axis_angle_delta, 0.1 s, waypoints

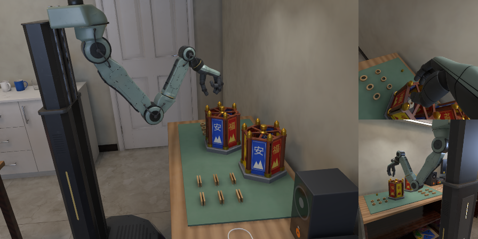R 604 202 301, 5 1 -100, 95 30 5, 34, tips 20 30 148, 31 83 150, 8 83 150, -13 49 79. Base. Camera 394 -1309 774, 2 93 -38, 100 -5 -7

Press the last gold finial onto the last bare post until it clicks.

position: 4.3 4.0 -4.7; rotation: 0.00 -0.21 -0.98 1.9; gripper: 3.4; thumb: 0.0 -0.1 0.0; index: 0.0 0.0 0.0; middle: 0.0 0.0 0.0; ring: 0.0 0.0 0.0
base: 0.0 0.0 0.0
